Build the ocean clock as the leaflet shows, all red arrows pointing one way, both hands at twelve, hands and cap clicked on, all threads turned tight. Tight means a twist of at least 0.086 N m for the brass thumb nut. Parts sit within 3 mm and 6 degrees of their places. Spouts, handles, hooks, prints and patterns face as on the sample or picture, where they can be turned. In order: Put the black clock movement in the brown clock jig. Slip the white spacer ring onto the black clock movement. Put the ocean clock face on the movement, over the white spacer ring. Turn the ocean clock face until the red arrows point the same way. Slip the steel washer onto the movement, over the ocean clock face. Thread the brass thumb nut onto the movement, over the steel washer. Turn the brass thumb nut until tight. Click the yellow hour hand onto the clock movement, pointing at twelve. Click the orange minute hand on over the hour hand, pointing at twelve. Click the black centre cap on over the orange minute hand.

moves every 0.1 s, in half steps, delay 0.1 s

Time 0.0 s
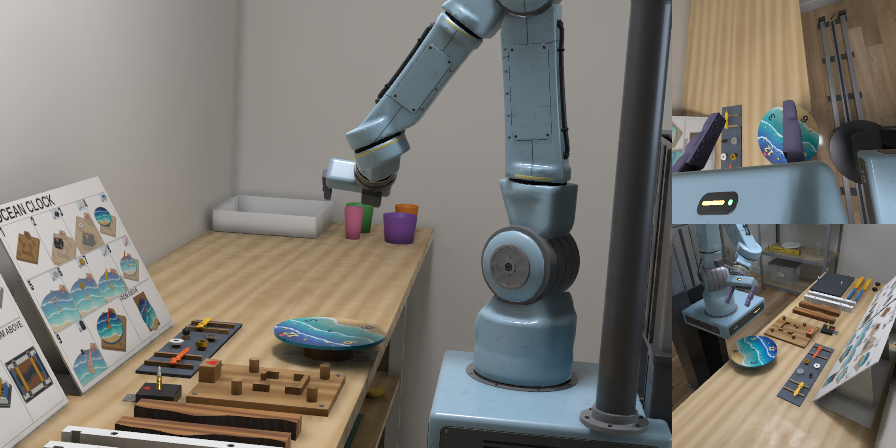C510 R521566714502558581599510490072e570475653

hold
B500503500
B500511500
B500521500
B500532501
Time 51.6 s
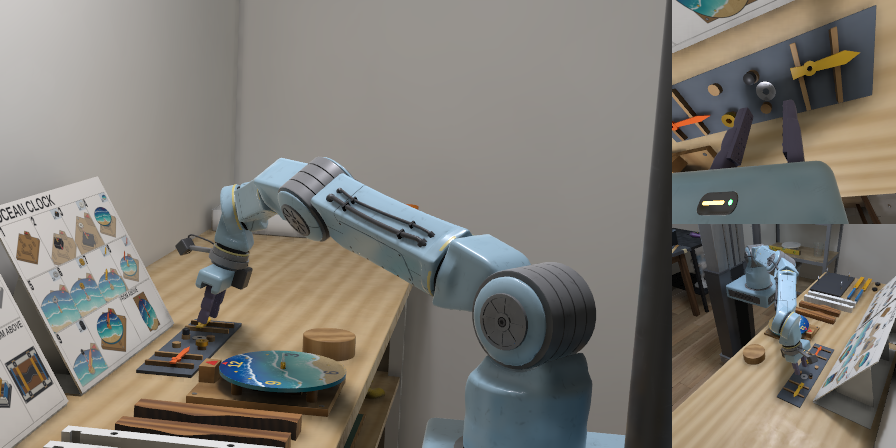C510 R452621720474596507525500597037e499556644

R485514497501500502500
R481522495
R481526492502500499500
R488524494
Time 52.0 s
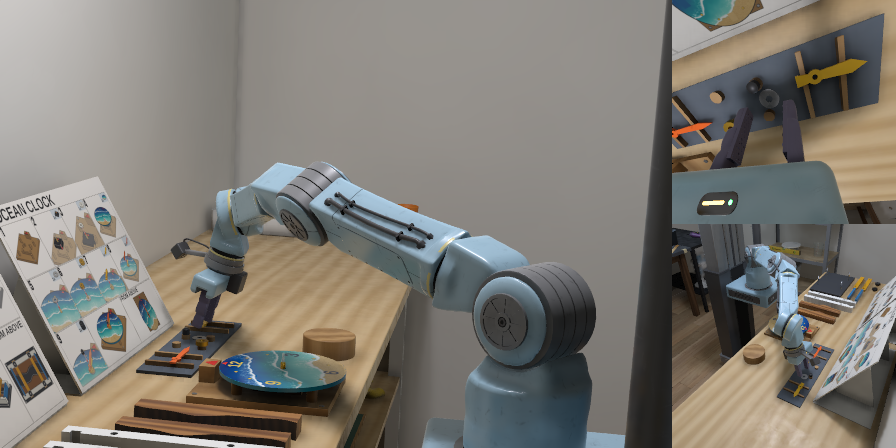C510 R450624720473596507525500597037e499559644

R493518495
R499512498
hold
hold
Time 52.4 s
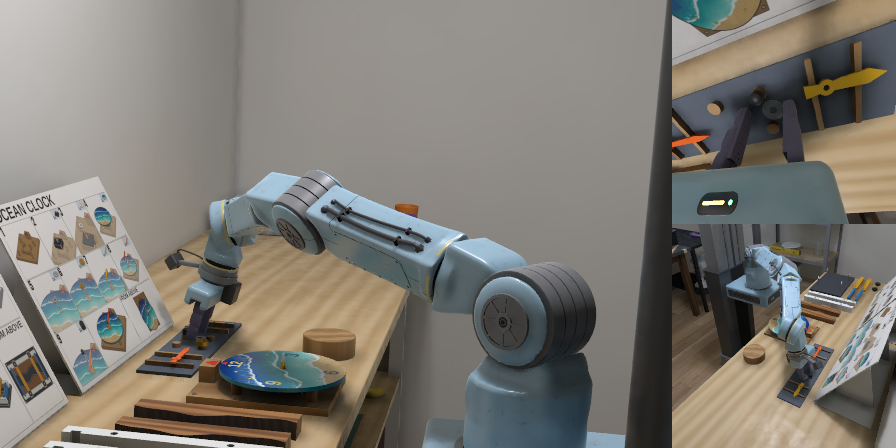C510 R448628719474596508525499597037e497561644

hold
hold
R500502500
R500504500
R500506500
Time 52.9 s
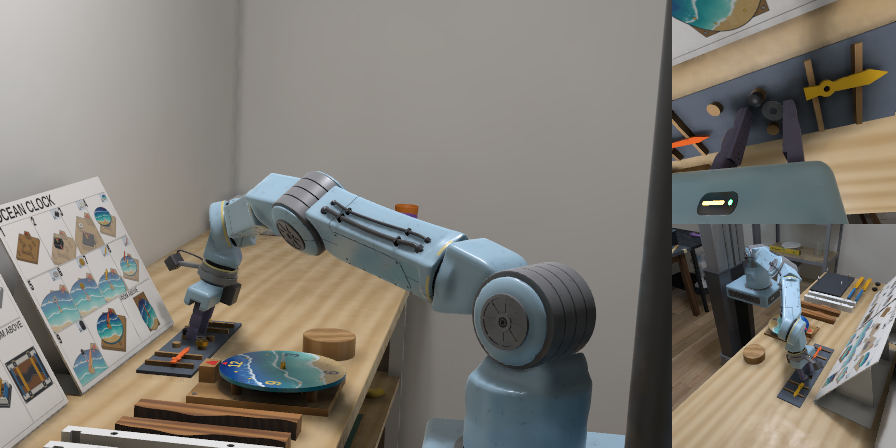C510 R448628719474596508524499597037e497562644

R500506500
R500504500
R500504500
hold
R500500500
hold
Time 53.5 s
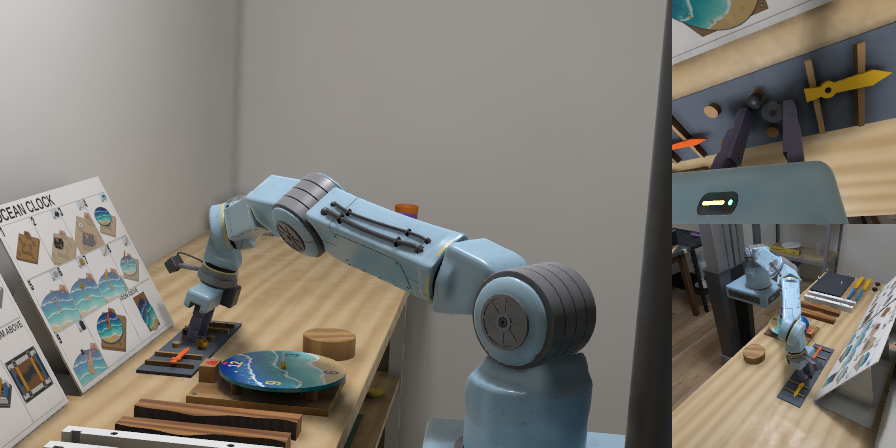C510 R448629719474596508524499597037e497562644

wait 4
R500500500500500500492
hold
R500502500
hold
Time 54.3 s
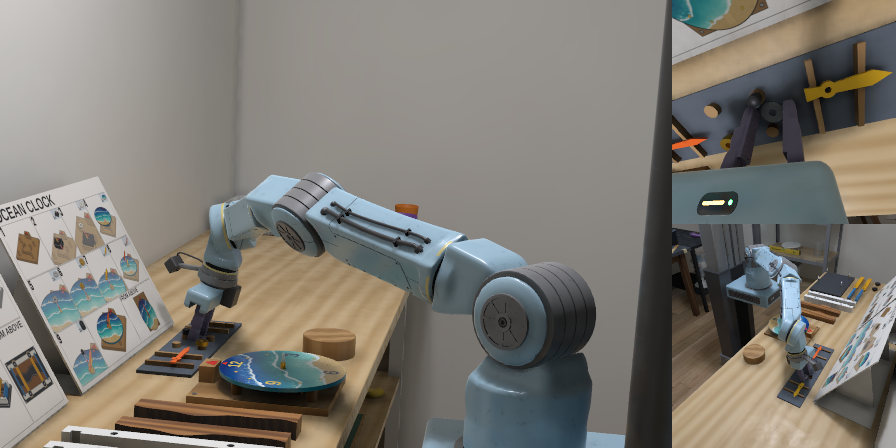C510 R448629719474596508525499597029e497562644

R500502500500500500494
hold
hold
hold
R500502500500500500494
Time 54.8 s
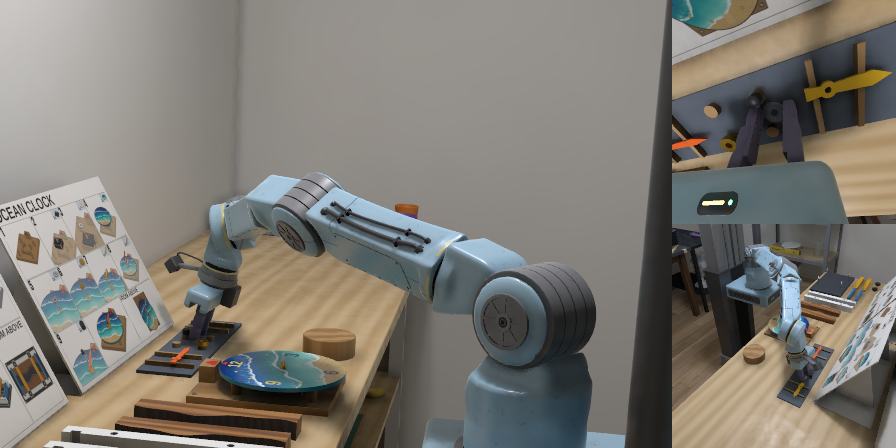C510 R448629719473596508524499597024e497562644

hold
hold
hold
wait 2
R502486499
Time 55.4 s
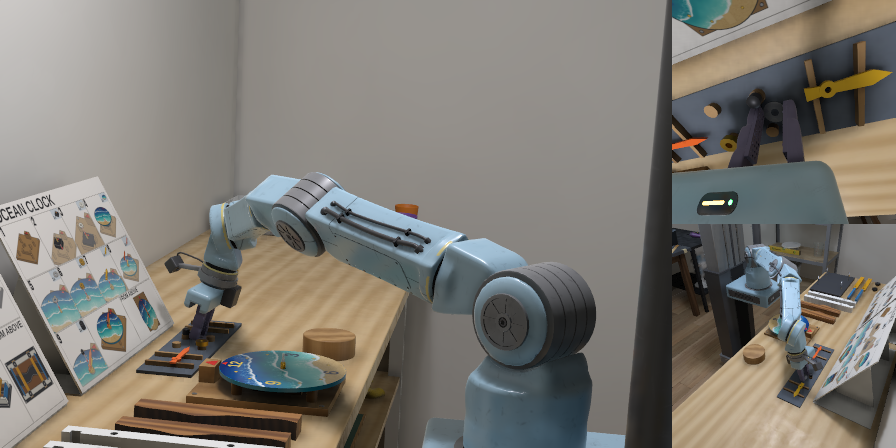C510 R448629719473596508524499597023e497562644

R506470498
R513446487500496500500
R522438472500494500500
R528452452500488500500
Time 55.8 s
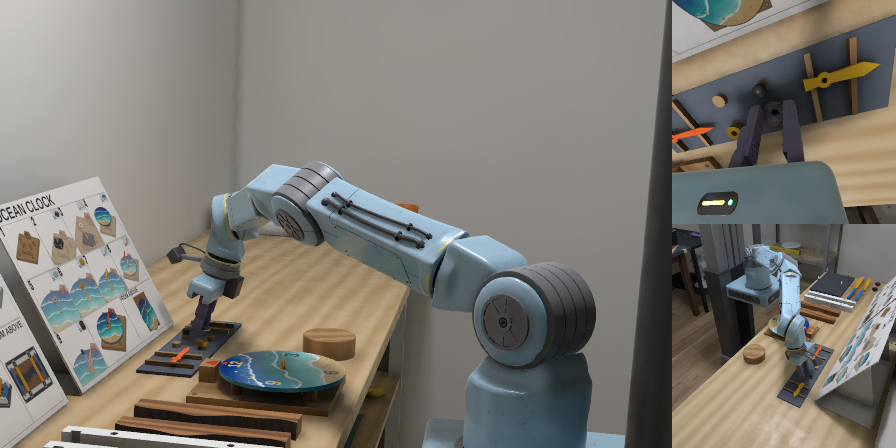C510 R449623718473596507523499597023e497556642

R534480437500484500500
R539494427499480498500
R544494414499476498500
R547494406500476500500
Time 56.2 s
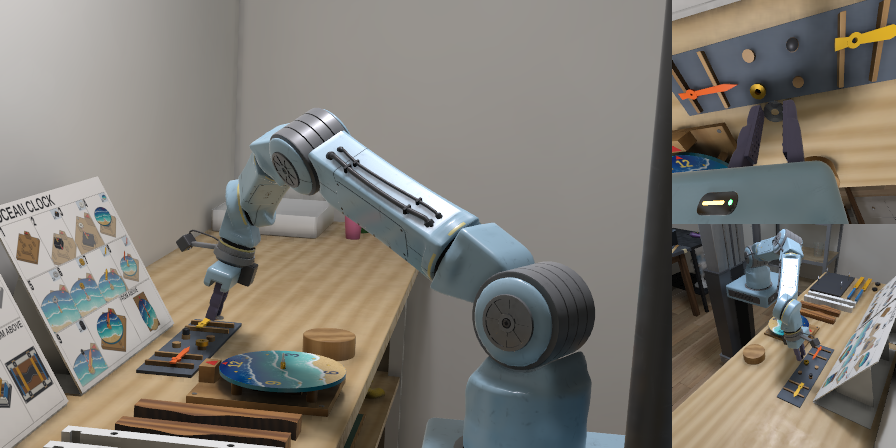C510 R457616706472596505512499599023e496536632

R549494402500474500500
R550494406497474500500
R551494407497474500500
R553494406499476498500
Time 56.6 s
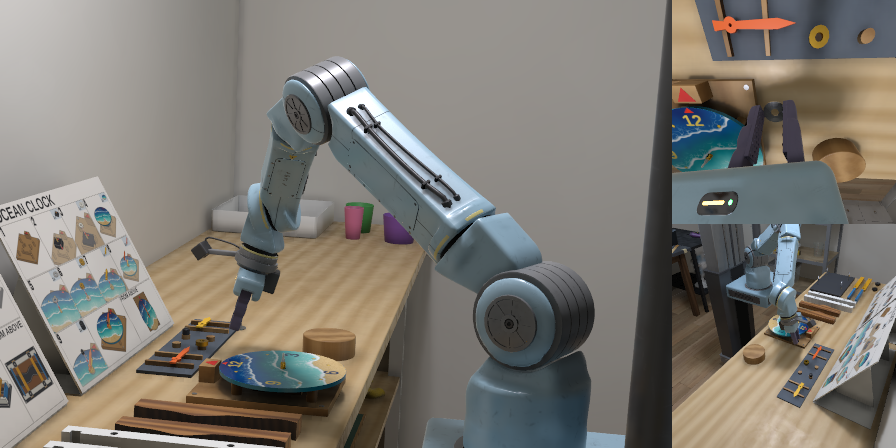C510 R467615685472596500493498600023e501518622

R555494405499476498500
R551494410499476498500
R549494417500476500500
R542496428500480500500
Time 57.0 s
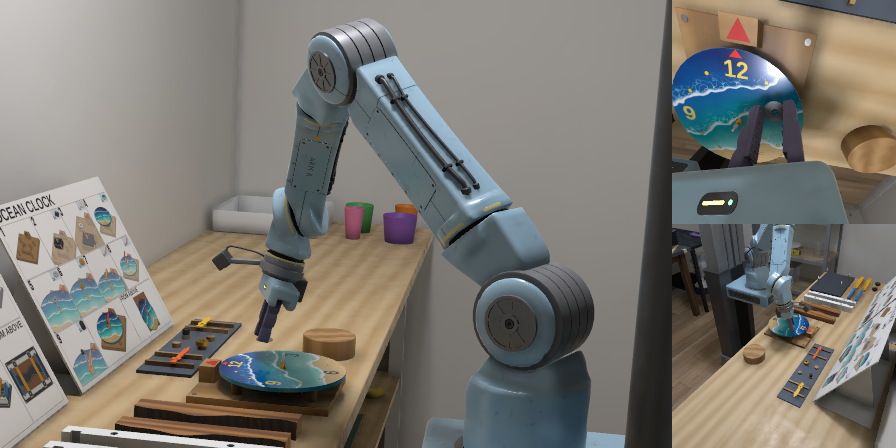C510 R479614665473596494475499597023e509505615

R530498451499488498500
R517500471497492500500
R508500488
hold
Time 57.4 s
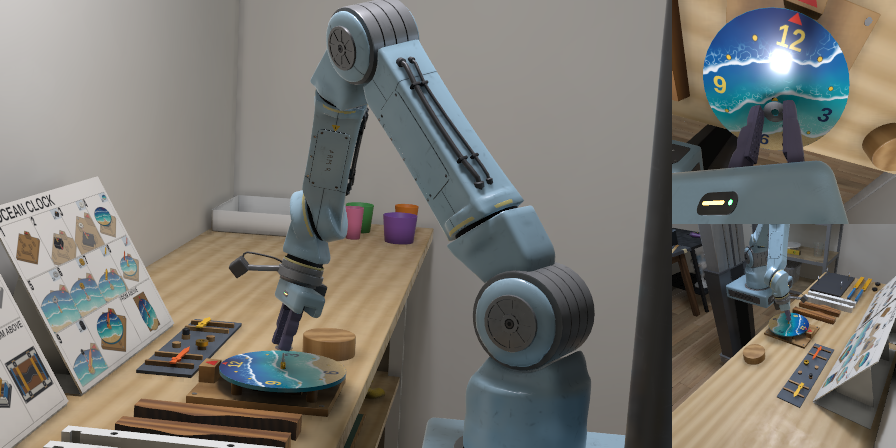C510 R486613653474596491465499594023e515499611

hold
hold
R497502500
R494506499
R494510499
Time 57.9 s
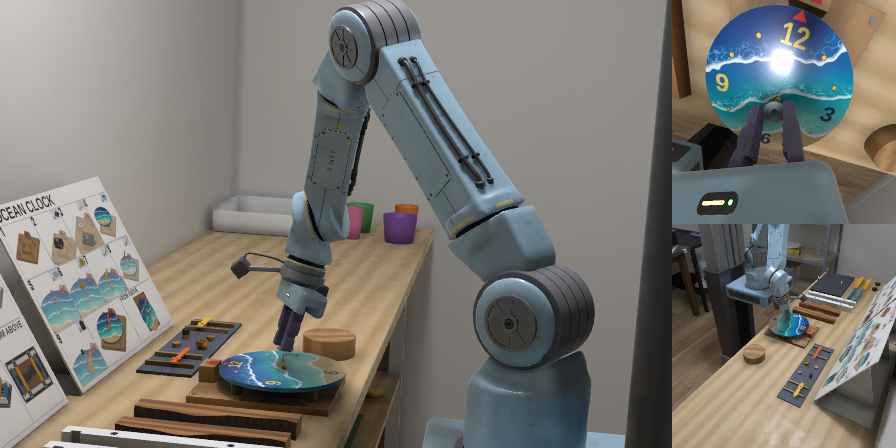C510 R486613653474596491465499594023e515499611

R497510500
R500510500
R500512500
R500512500
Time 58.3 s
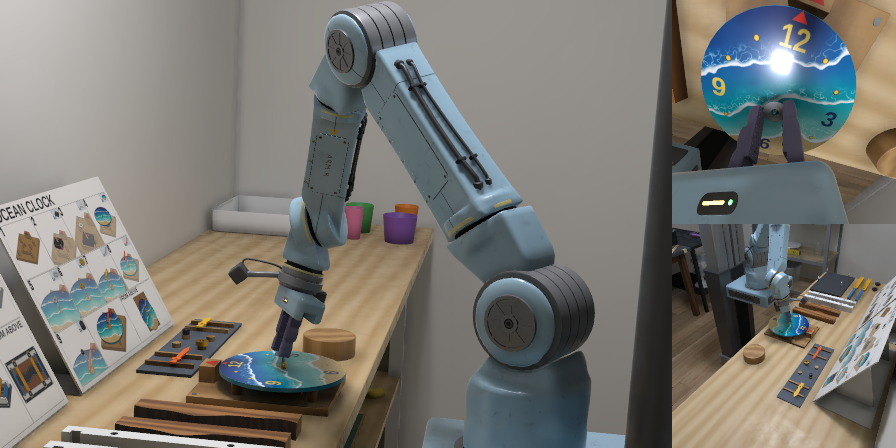C510 R485616653474596491465499594023e514500612

R500510500
R500510500
R500512500
R500512500
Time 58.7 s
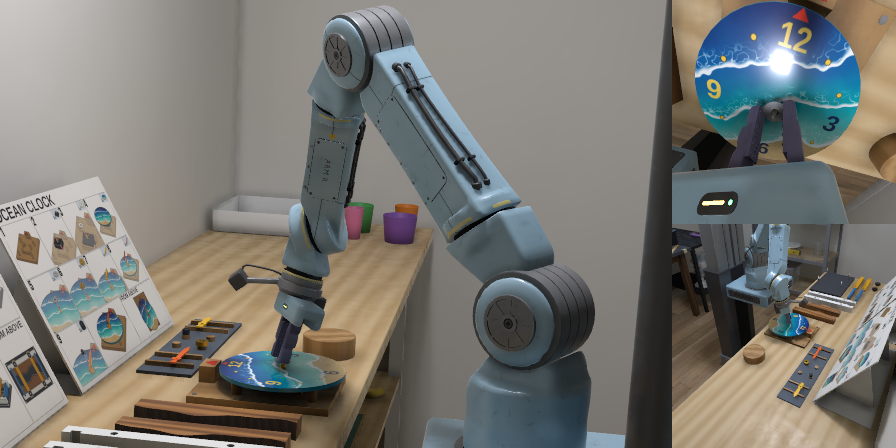C510 R485618653474596491465499594023e513501614

R500510500
R500510500
R500510500
R500508500
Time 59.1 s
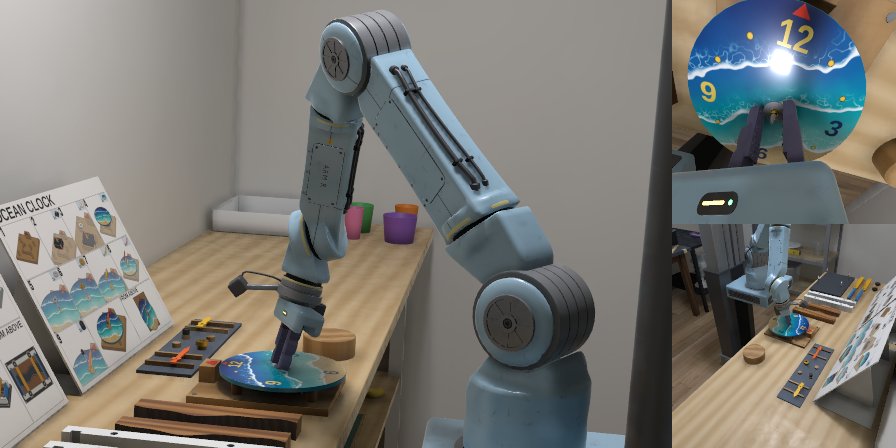C510 R485621653474596491465499594023e512503615

R500500500
hold
hold
hold
hold
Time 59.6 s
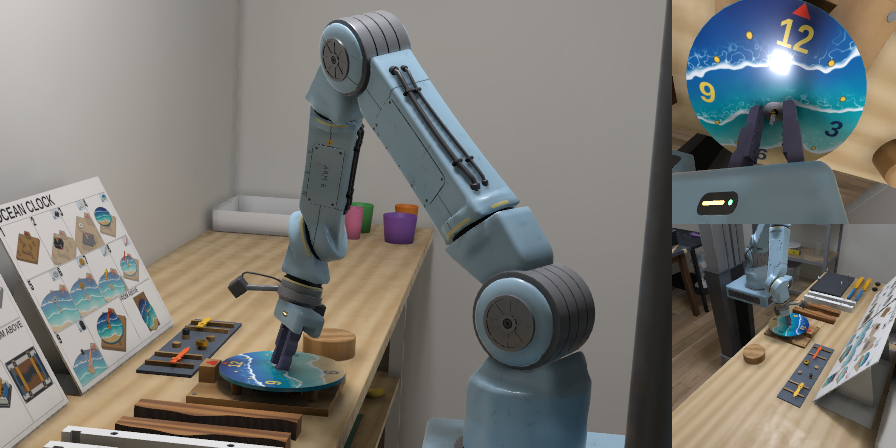C510 R485621653474596491465499594023e512503615

hold
R500500500500500500512
R498500501
hold
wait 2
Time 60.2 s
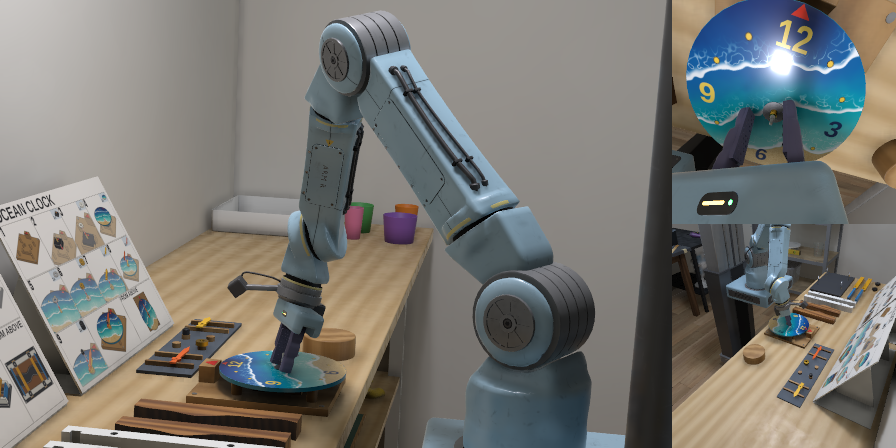C510 R485621653474596491465499594035e512503615

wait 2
R501486502
R498472504502498499500
R490460513503490500500
R480458523504478499497
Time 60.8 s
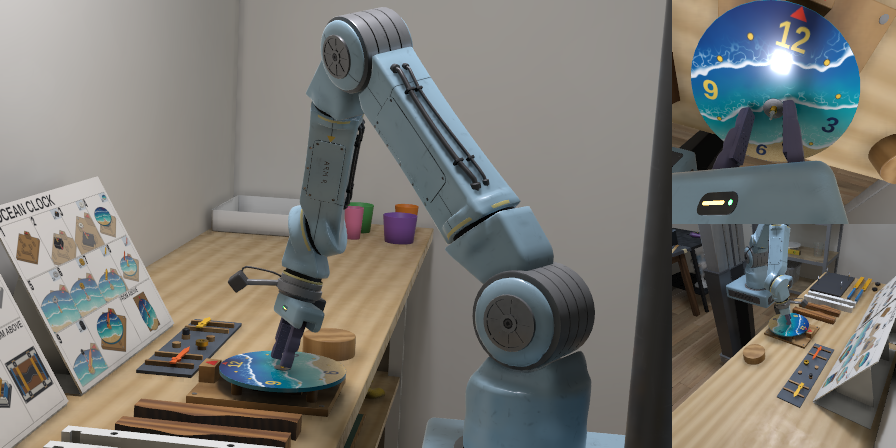C510 R485618654474596491464499593035e513502614

R472476535506466498500
R463496543507456497500
R461508547509454495500
R461508547509454495500
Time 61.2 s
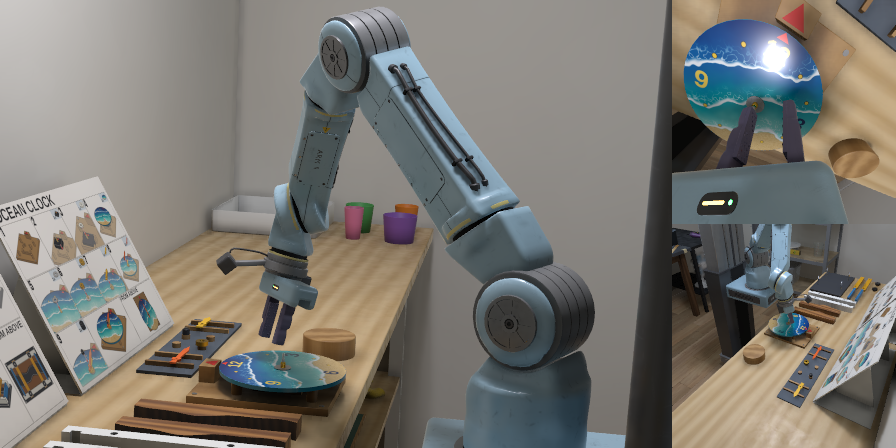C510 R479612660478597489443496582032e511503614

R462508546507452497500
R462510546507452497500
R462508546510454497500
R461508547510454497500
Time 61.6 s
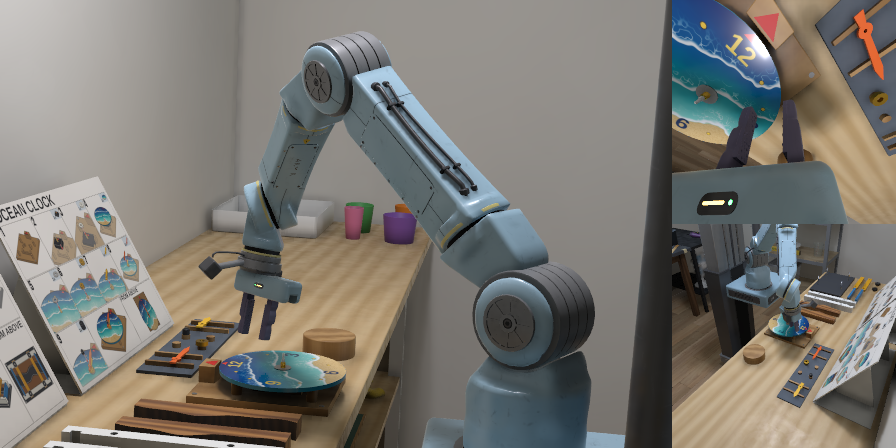C510 R471614671486598488417494556032e506511620

R461508547507452497500
R461508547507452497500
R461508547509454498500
R462508548510454497500
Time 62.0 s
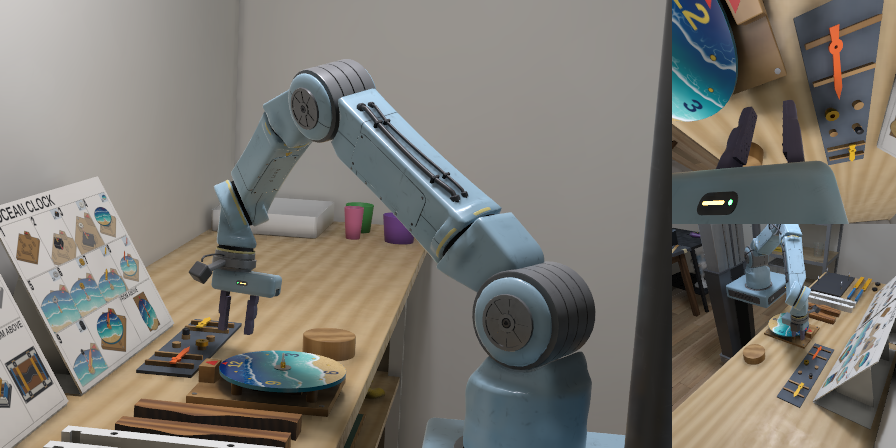C510 R462616681492599491403495523032e502521626

R461508547510454497500
R459508545507454497500
R464506544507456497500
R468508541507462497500
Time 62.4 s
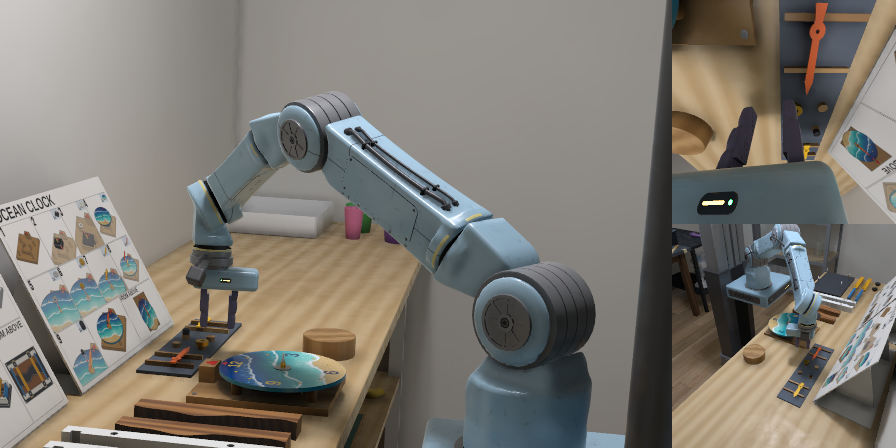C510 R454617691498600496401497487032e498533632

R477504529506472498500
R484504518503482500500
R492502509501492502500
hold
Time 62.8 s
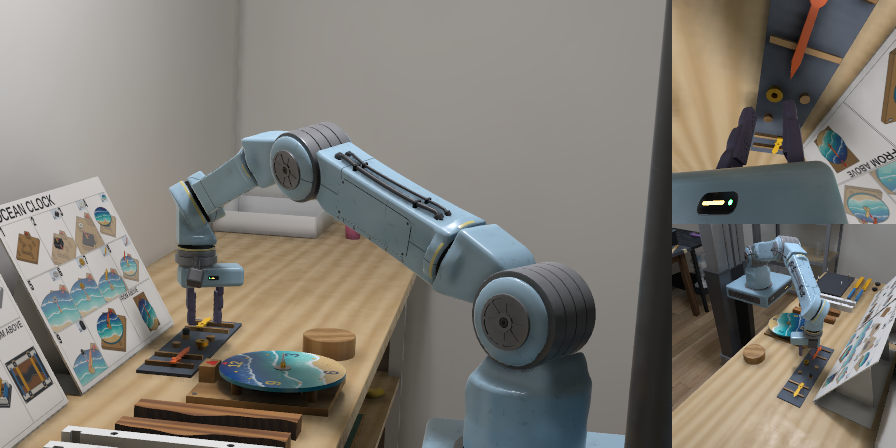C510 R448618697500600499406500465032e496543636

hold
hold
R500510500
R501520502
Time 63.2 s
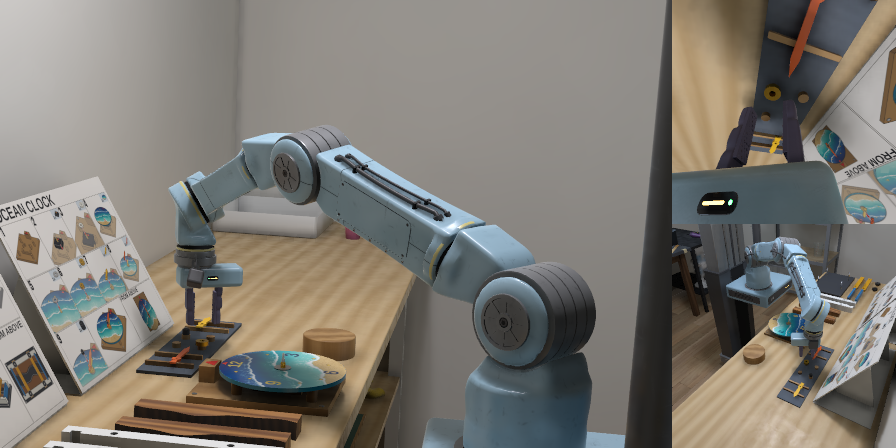C510 R448618698500600500406500465032e496543637

R503530503
R503532503
R504528502
R503520500
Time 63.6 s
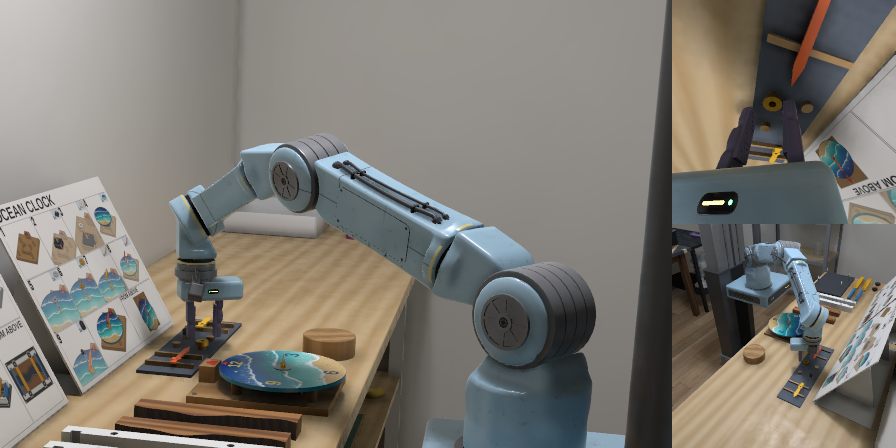C510 R448625698500600500406500465032e496546638

hold
R500504500
hold
hold
R500500500502500499468
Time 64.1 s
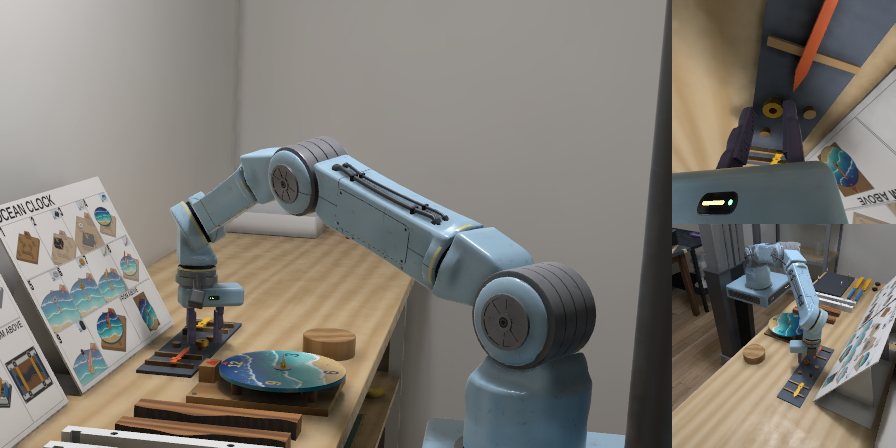C510 R449627698500600500406500465032e496547638

hold
hold
hold
hold
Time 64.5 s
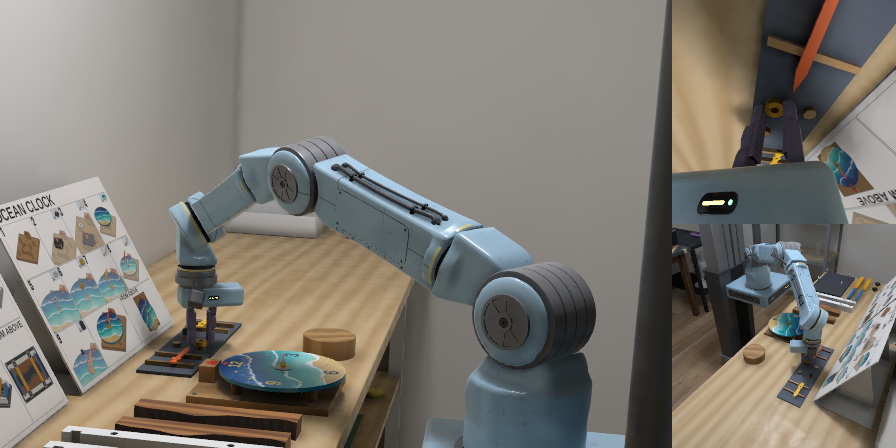C510 R449627698500600500406500465020e496547638

hold
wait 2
R500486500
R503468497500498500500
R513452484500490500500
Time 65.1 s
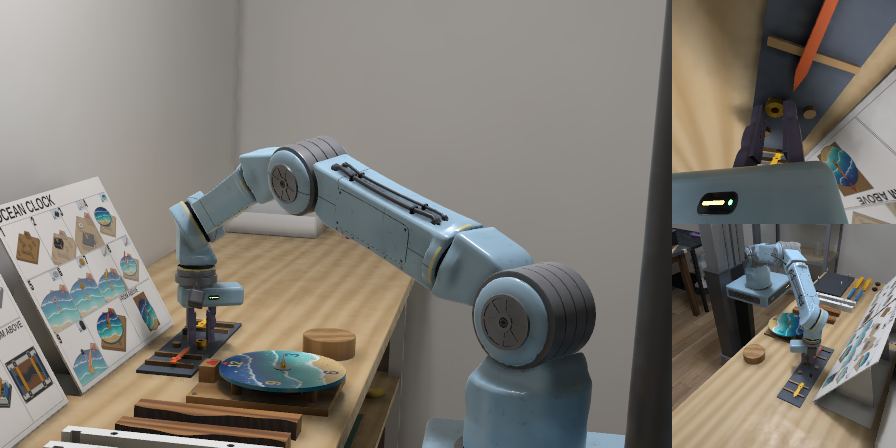C510 R449626698500600500406500465019e496546638

R525446467498480501500
R537460447498468501500
R549482433500460500500
R555494425500456500500
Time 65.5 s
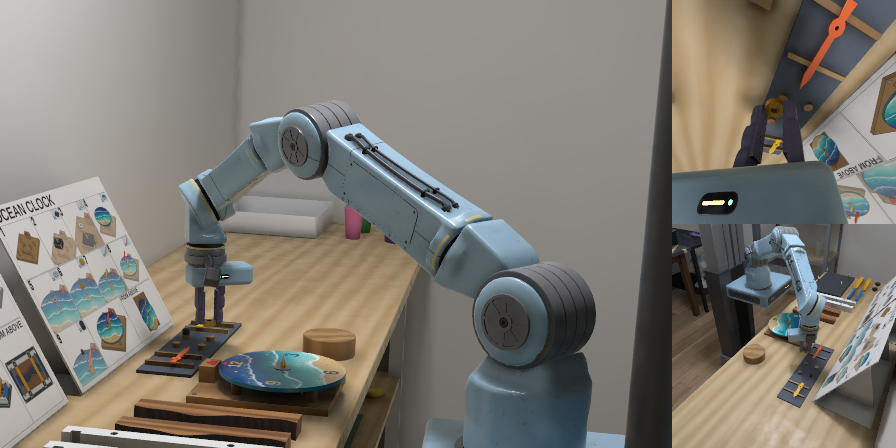C510 R454616692500600500413500452019e500531633

R561492420500452500500
R563492419499452498500
R563492416499450498500
R563494419500452500500
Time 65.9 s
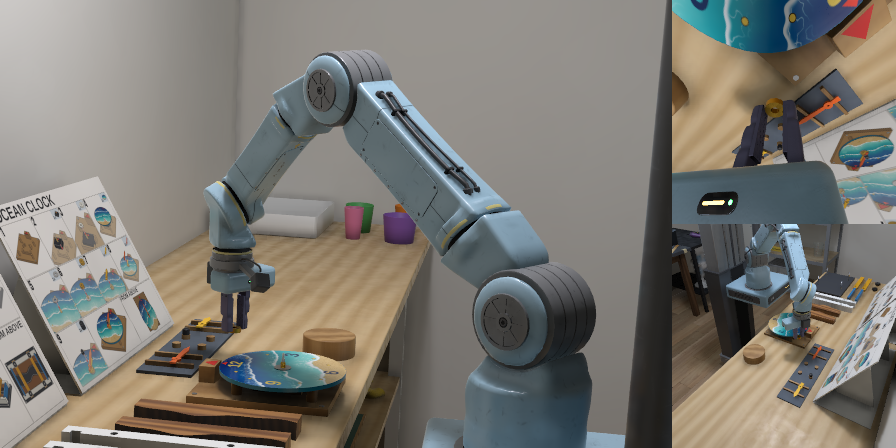C510 R467615675500600500434500424019e508513625

R566494419500452500500
R562494424499454498500
R556494429499456498500
R543496445500466500500
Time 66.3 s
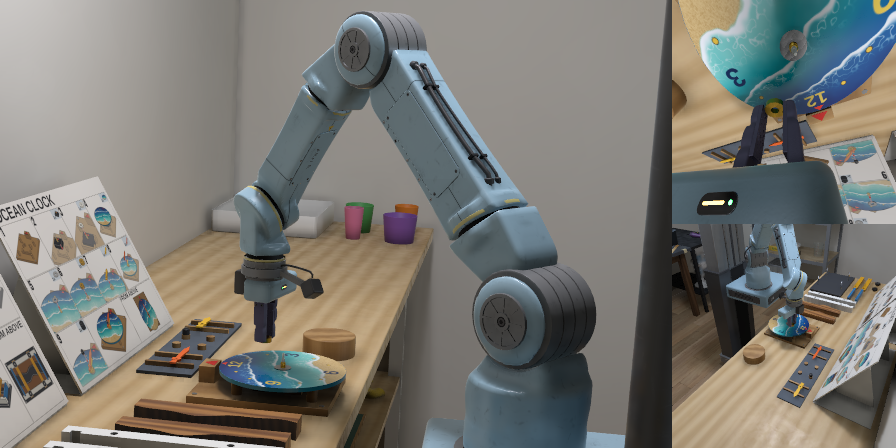C510 R480613658500600500466500406019e518501619

R528496465500478500500
R515498480499488498500
hold
hold
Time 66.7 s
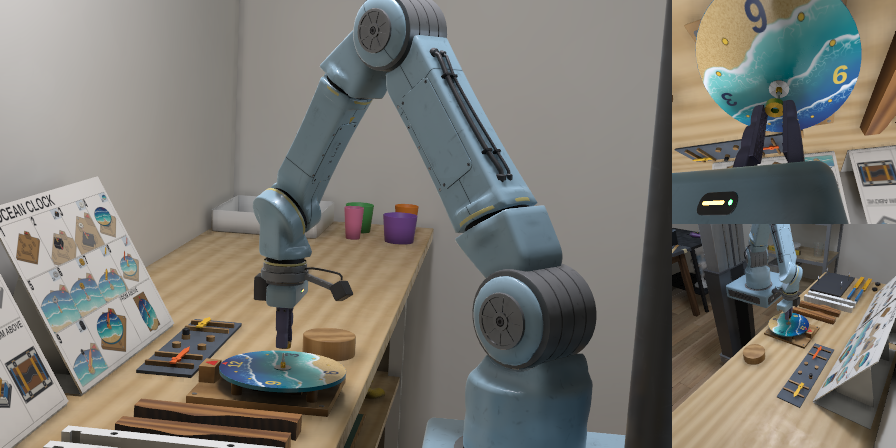C510 R487612649500600500484500401019e523496615

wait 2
R500502500
R499506498
R499510498
R499512498
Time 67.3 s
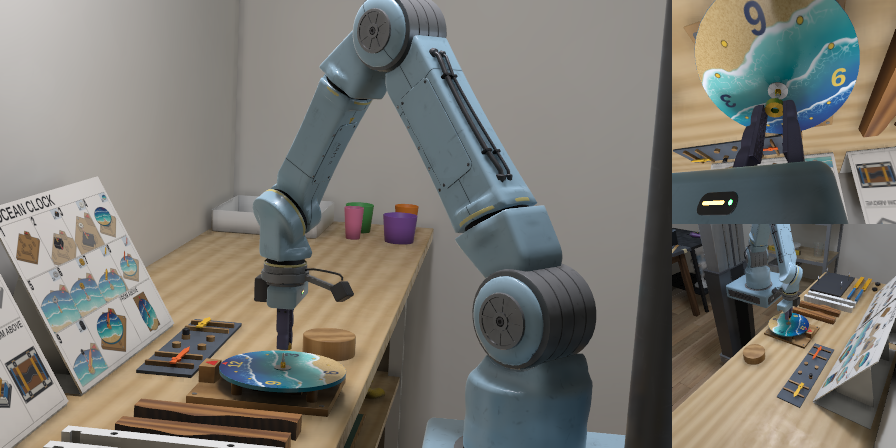C510 R487613649501600500484500401019e523496615

R500512497
R502510499
R500510500
R500510500
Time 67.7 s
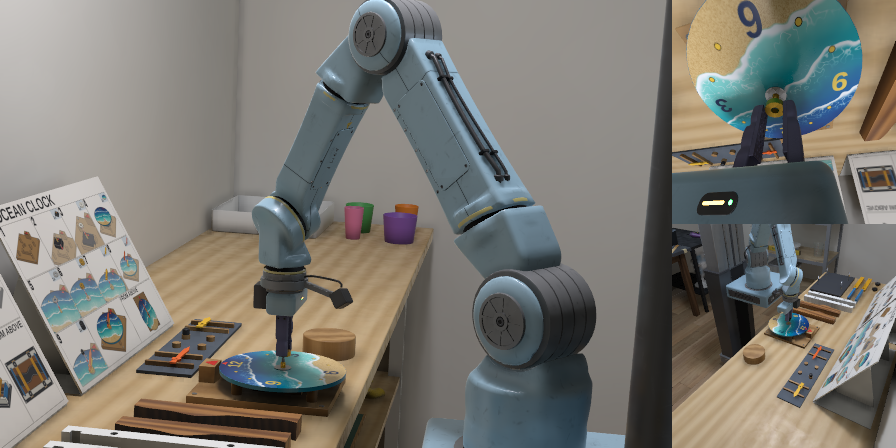C510 R487616648501600500484500401019e522498616

R500510500
R500510500
R500512500
R500512500
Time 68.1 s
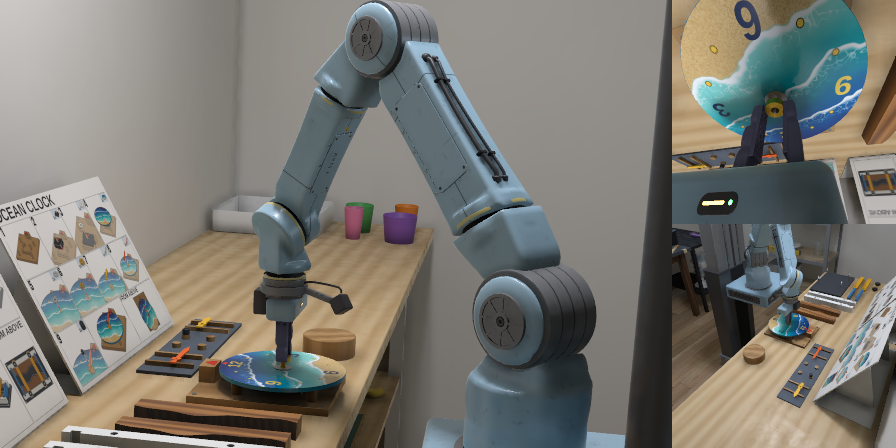C510 R487618648501600500484500401019e521499617

R500510500
R500510500
R500510500
R500500500
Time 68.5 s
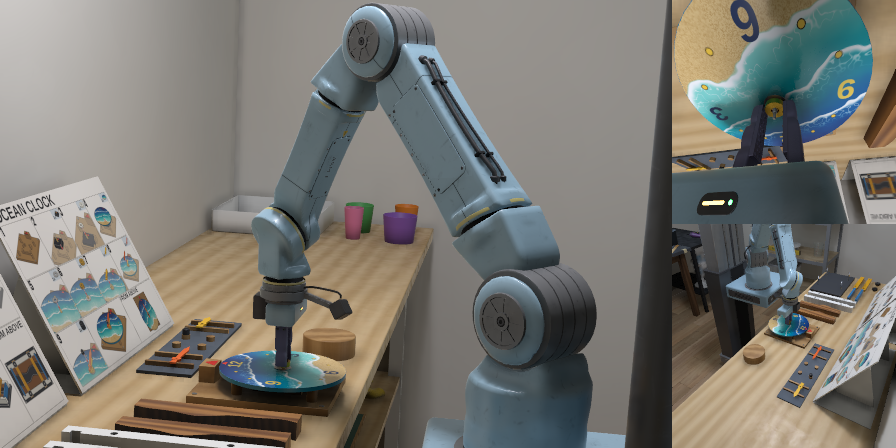C510 R487619648500600501484501401019e520500618

hold
hold
hold
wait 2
R498500501500528500500
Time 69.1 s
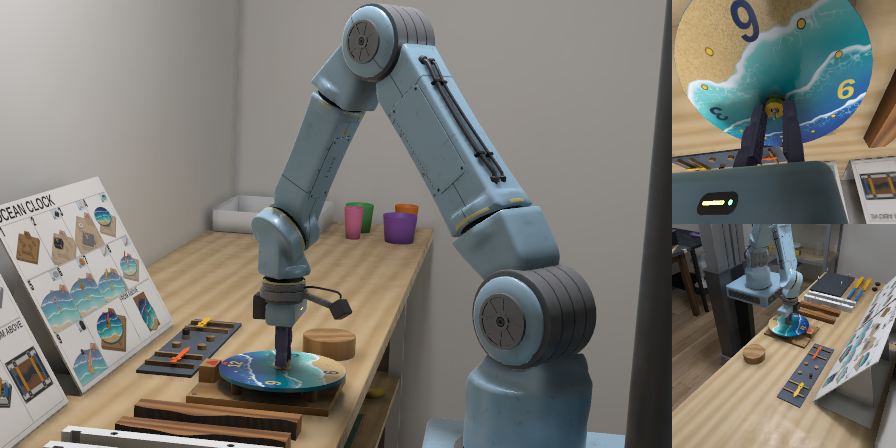C510 R487619648501600500484500401019e520500618

R496502501500560500500
R494502502500586500500
R494502505500606500500
R495502507500616500500
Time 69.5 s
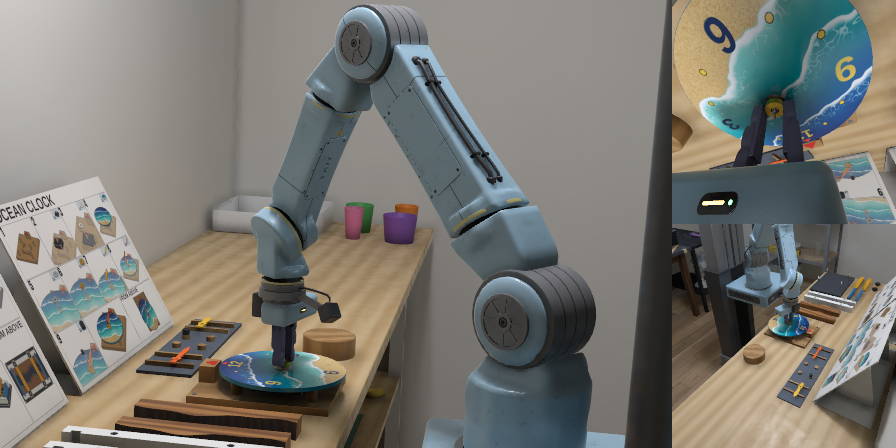C510 R486619649500600500447500415019e517500615

R496502508499618498500
R499502508500618497500
R499502508500612497500
R501502507500586497500
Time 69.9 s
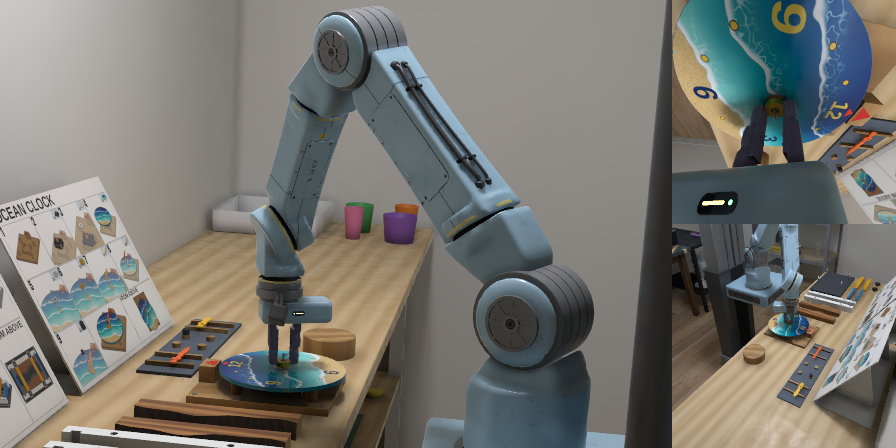C510 R485619650500600500401500485019e509502609

R503502503499556498500
R503502503500542500500
R503502503500538500500
R503502503499538498500
